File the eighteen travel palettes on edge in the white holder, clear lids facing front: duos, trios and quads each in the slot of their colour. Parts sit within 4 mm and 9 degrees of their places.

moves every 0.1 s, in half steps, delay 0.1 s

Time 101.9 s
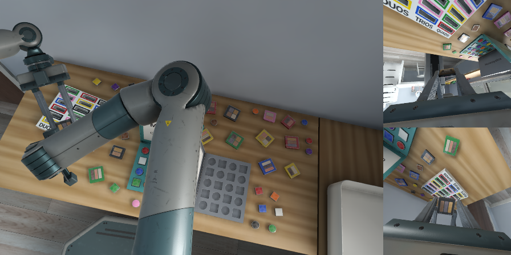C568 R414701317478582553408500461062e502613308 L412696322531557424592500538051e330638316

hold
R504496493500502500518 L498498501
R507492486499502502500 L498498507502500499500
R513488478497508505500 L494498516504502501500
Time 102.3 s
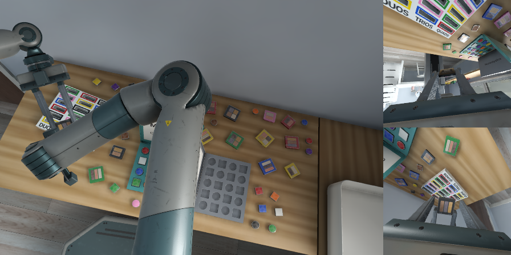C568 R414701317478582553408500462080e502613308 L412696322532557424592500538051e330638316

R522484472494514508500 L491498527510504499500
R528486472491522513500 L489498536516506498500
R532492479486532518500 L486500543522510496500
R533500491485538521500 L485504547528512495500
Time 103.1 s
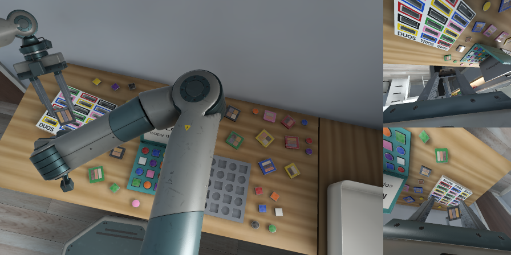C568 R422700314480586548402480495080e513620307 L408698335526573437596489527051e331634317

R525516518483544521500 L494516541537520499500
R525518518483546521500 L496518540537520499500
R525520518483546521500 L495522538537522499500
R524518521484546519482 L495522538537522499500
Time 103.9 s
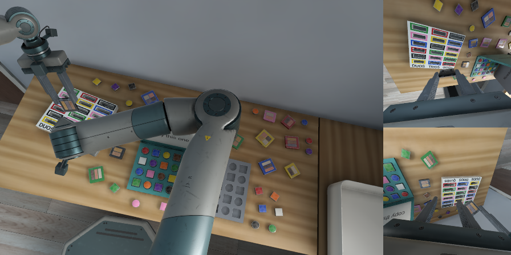C568 R429706321483590540419465546062e523633304 L406705348515592464599483498051e332629317

R522518521484548517500e520530491 L498528533534524506500e507494504
R522518521486548516500e520528491 L500532531534524506500e505494505
R522518521486548516500 L499534527533526506500
R522518521486548516500 L498536523533526506500
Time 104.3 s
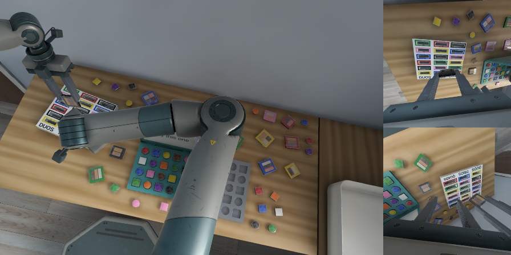C568 R432709324485592537434463566062e526636303 L406710352509597478598487484051e332628317

R522520521485548514500 L499538519531524508500
R522520521485548514500 L500540515529522509500
R520518522485548514500 L501538510525518508500
R520518522487548512500 L500534506518516506500
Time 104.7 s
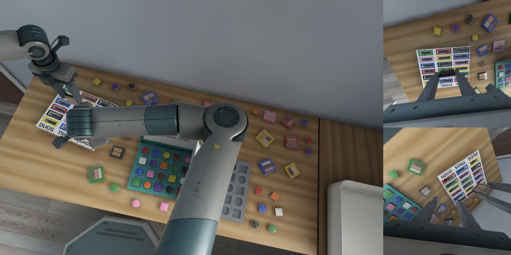C568 R436713328487594532460466585062e528643301 L405717356502600495595496469051e332629317

R520518522487548512500 L501526504514510505500
R522518521487550512500 L501516502
R522518521487550512500 L502508499504504501500
R522520521487550512500 L501502498
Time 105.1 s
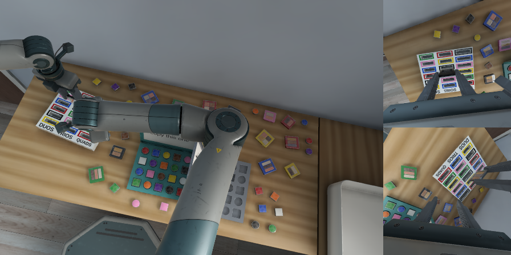C568 R438715331489595528482470594062e529646300 L405720357500600500594500465051e333630317

R522520521488550509500
R522518521488550509500
R520518522487550507500 L499498498
R520518522487550507500
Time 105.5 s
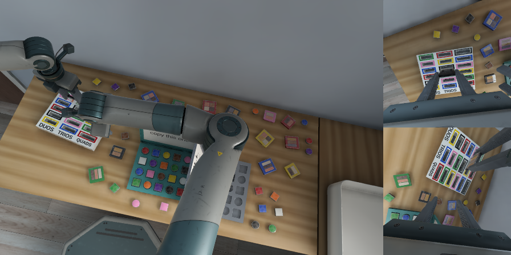C568 R442719336491597523513478597062e530651298 L405721357501600500593500464051e333630317

R520520522487550507500
R520520522489552507500
R522520519489552507500
R522520519489552505500
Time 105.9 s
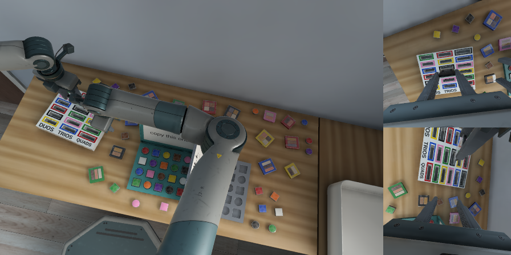C568 R445722339493598519540485591062e529654298 L405721357501600500593500464051e332630317

R522520519489550505500
R520522520489550505500
R520522520491550504500
R518522520491552504500
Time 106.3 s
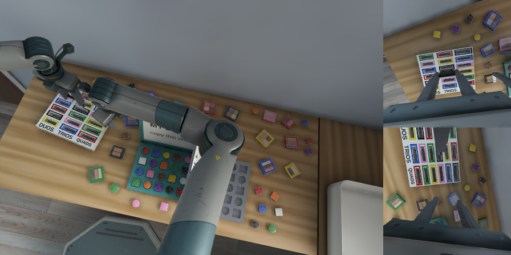C568 R448726343495599514563492577062e528658297 L405721357501600500593500464051e332630317

R519524518490552503500
R517524518490552503500
R517524516490552501500
R517524516490552501500
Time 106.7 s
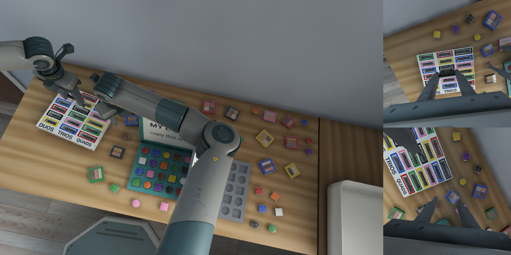C568 R451730346497599510582497557062e526661297 L405721357501600500593500464051e332630317

R516526514490552501500
R516528514492552500500
R514530513492552500500
R511530512493550498500
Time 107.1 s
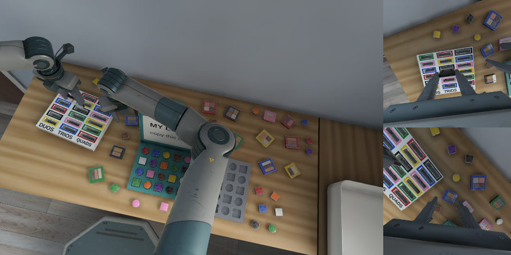C568 R453734348499600505595500532062e524664297 L405721357501600500593500464051e332630317

R510530508493546498500
R507526504495540497500
R507520502496530499500
R502514501498520499500
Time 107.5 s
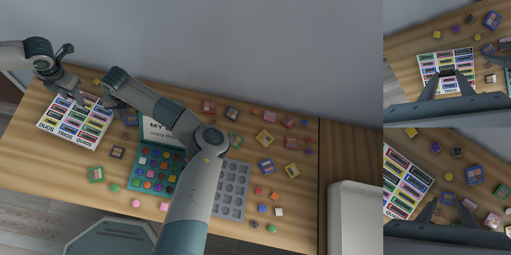C568 R454739350501600501600499509062e521666297 L405721357501600500593500464051e332630317

hold
hold
R501500498500502500500
hold
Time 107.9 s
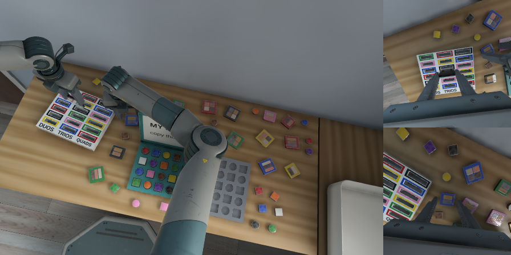C568 R454740350501600500600499505062e520667297 L405721357501600500593500464051e332630317

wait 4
L501496496
hold
hold
hold
R501502498 L501506498
R501508498 L499516498
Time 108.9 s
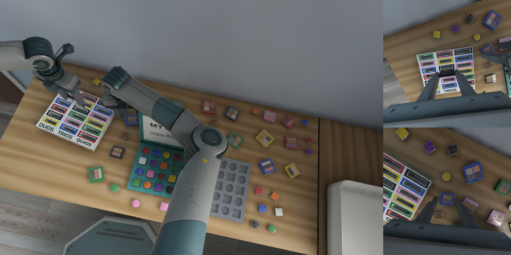C568 R454740350501600500600499505062e520667296 L405720356501600500593500464051e332630317

R501518496501500502500 L499534498
R501526496 L498550499501498502500
R501530496 L499558498e517530504
R501530498 L499558498
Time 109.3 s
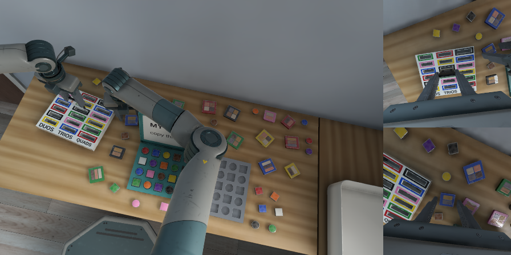C568 R454743350500600500600500505062e520669296 L405726357500600500593500464051e333634318

R501524498 L499550498502500499500
R501516498 L499542498
R501508498 L499530498
L501518498
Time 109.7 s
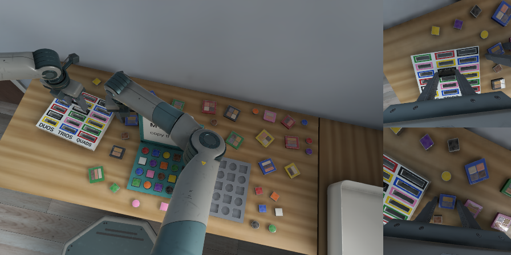C568 R454747350500600500600500505062e519670295 L405734357500600501593500464051e334637317

hold
hold
hold
R499498498500500500476 L499498498500500500510
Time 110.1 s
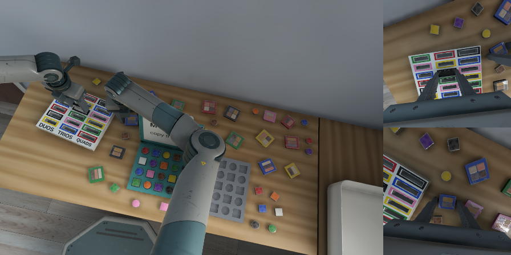C568 R454748350500600500600500505062e519670295 L405736357500600501593500464051e335638317

L499498498500500500508
hold
hold
R501492498501498502500 L501494498
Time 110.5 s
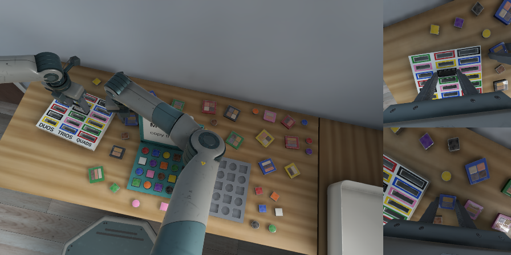C568 R454748350500600500600500505049e519670295 L405736357500600501593500464059e335638317

R501482498501496502500 L501488498
R501464498502490501500 L501476496498498501500
R499446498507480502500 L501462496496496499500
R499430496509470502500 L500448494491492496500
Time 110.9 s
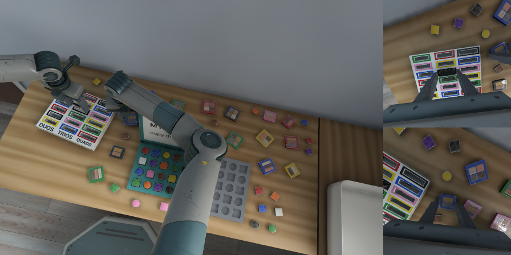C568 R454744350499600501600501509049e521668295 L405733356500600500594500465059e334637317

R497420495511460503500 L502436491486488493500
R496416493513454503500 L503430487480484493500
R493416489515452502500 L504430483475480492500e499476502
R493416487517450502500e533454506 L503432479471478493517
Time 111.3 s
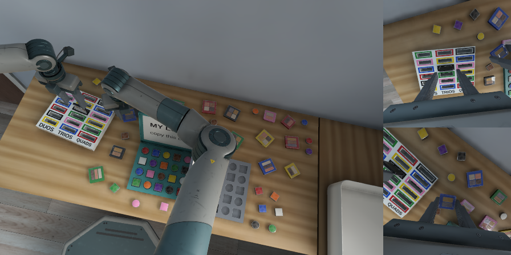C568 R454733349497600507596501528049e525664296 L405725355503600493596495471059e333634317

R490418486516450500500 L504432474469478493500
R487416483516450500500 L505432472469476493500
R484420479516450498500 L505436470469476493500
R481422474516450498500 L504438468467476494500
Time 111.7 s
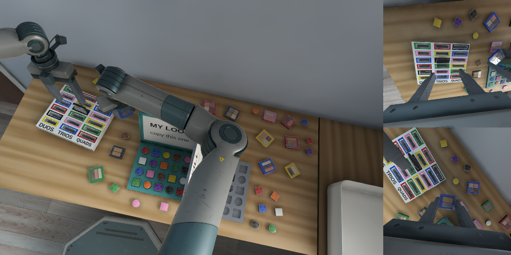C568 R452719347494598516583496555049e531655297 L406714351510597476598487487076e332630317

R476424473518450497500 L504438468468478496500
R473428468517450495500 L504438466468478496500
R470430464519452495500 L506438466468478498500
R465434460519452493500 L505438464467478498500
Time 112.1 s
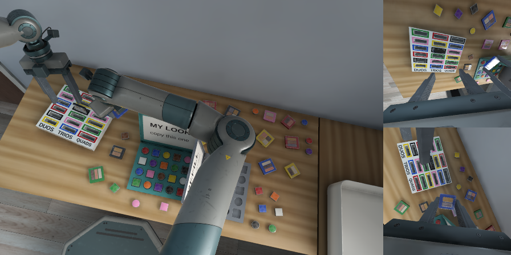C568 R448708343490597524565488575049e534649297 L406704347516591462599483501076e331629317

R462440456521452493500 L505438462467480498500
R456446451520452491500 L505438462465480501500
R455452448520452491500 L505440462465480501500
R452458444520452491500 L506442459466480503500
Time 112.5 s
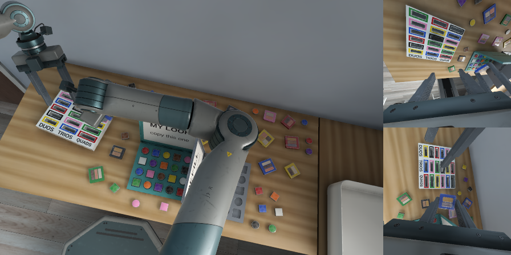C568 R441699336487594532544477587049e533643299 L407695341521583448598484515076e331628317

R452464442520452489500 L508444459466482503500
R448468443522454488500 L509446456466482503500
R448472441521454486500 L509448454464482503500
R446474442523454486500 L512452449464484505500e502500499
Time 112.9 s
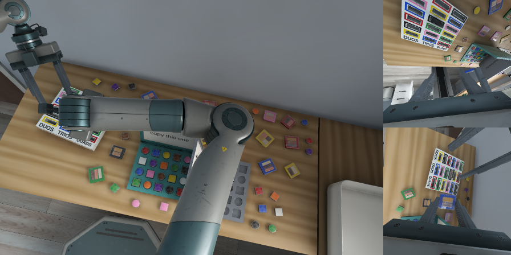C568 R435694328485591538522466591049e530640300 L408688336526574438596489526076e331628317

R444472442523454486500 L515458445466484505500
R442472445523456484500 L518468442470488506500
R441470447523456484500 L518476442474490505500
R440470460523458484500 L517484448480492503500
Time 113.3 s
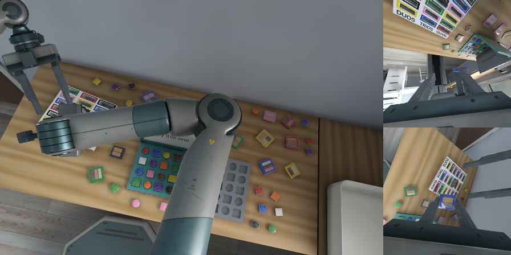C568 R425690319482587546493452588049e520635305 L410682327530562427593498536076e330629316

R438468477523460484500 L515492455
R444468498519466485500e444454515 L512496468492496500500
R452470514515474488500 L509498479
R466476521511482493500
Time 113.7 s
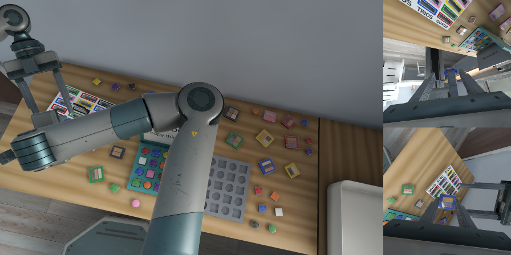C568 R416685317479583551473445579049e510628307 L412681321531557424592500538076e328630316

R480484518 L503498495500500500500
R490490511 L501498498500500500465
R496494507502498499500
hold
